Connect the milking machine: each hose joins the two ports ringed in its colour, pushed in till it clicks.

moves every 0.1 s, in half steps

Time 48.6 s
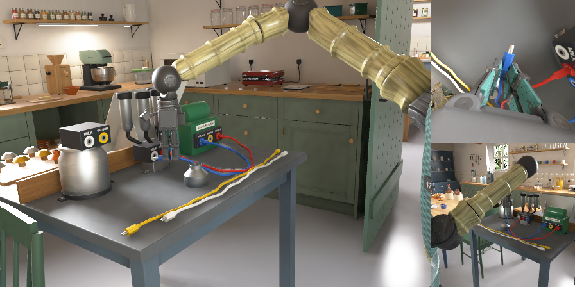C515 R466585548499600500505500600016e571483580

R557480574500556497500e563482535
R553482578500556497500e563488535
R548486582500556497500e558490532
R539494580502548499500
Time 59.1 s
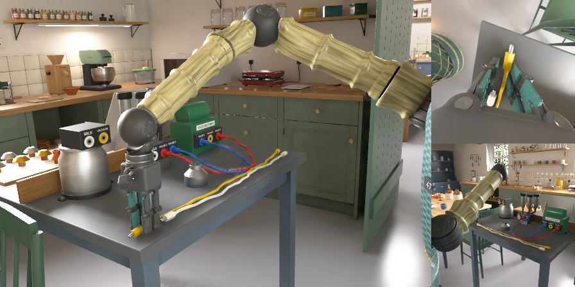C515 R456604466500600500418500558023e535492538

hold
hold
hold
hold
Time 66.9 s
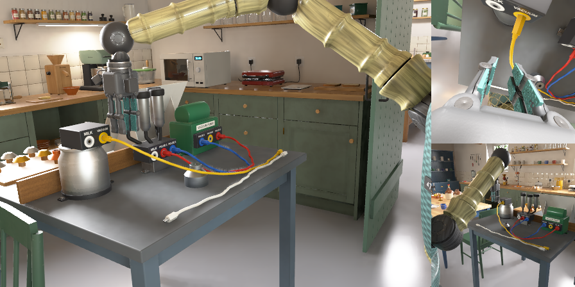C515 R440555513499600501557500582037e552471544

R570524441499466498500e531478522
R561530448499450498500e521492525
R550528456499440498500e513502528
R545532460499436498500e507510527
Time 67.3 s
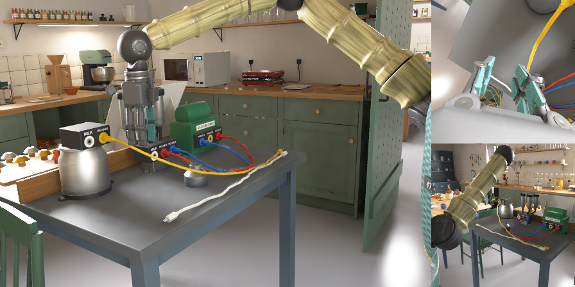C515 R452561503499600500522500598044e558468549

R544534462499436498500e505514526
R544538462500436500500e502518526
R543538464500438500500e499520526
R539540466500438500500e497522522
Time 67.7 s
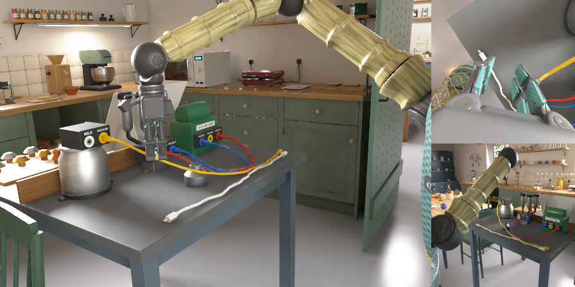C515 R462570495499600500474499597044e558471554

R538542467499438498500e493524520
R536548468499438498500e490528520
R533550471500438500500e489528518
R529552476500440500500e486530515
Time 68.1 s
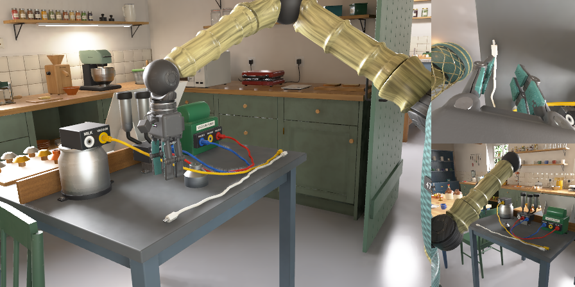C515 R469580488500600500433500574044e557477558

R526554478500446500500e484532512
R520556483500460500500e482530509
R513556488500474500500e481528504
R507544492500488500500
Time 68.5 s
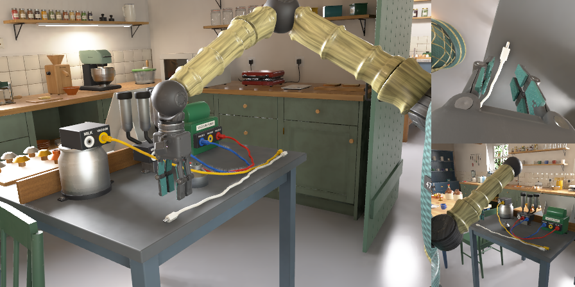C515 R473593485500600500415500553044e553483560

R503534498500496500500
R502520499
R502514499
hold
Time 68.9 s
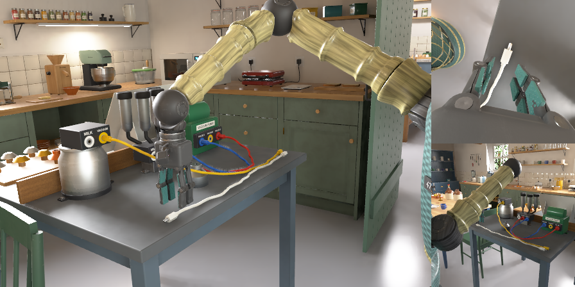C515 R473597485500600501415500552044e551485559

hold
hold
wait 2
R499508498499502498488
R500518497499504498500
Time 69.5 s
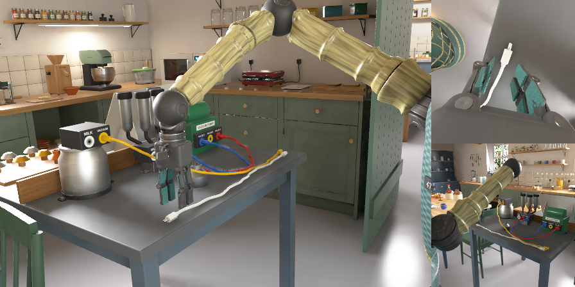C515 R473598485500600500415500553043e551485559

R499528498500504500500
R499530498500504500500
R500524497
R502516499
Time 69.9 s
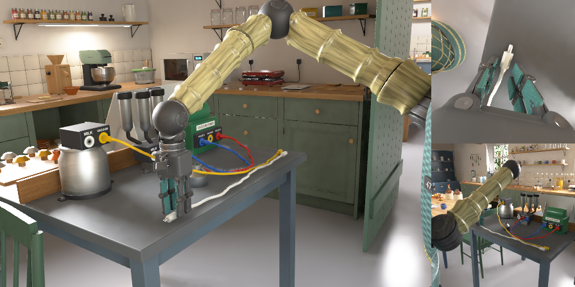C515 R473604485501600500417501555032e548487558

R500508500e498508504
R500504500e499508506
hold
hold
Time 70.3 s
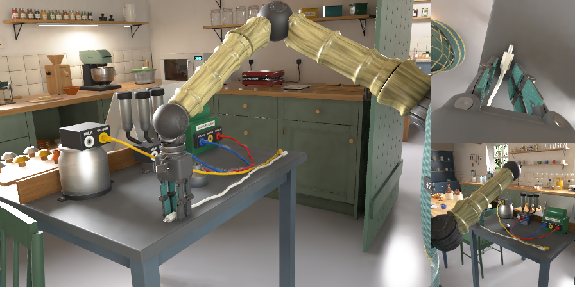C515 R473605485501600500417501555032e548488558

R500498497500500500468
hold
R500500500
hold
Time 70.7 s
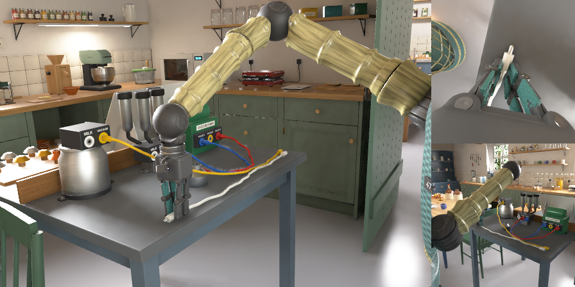C515 R473605485501600500417501555016e548488558

hold
hold
R500486500
R500472500
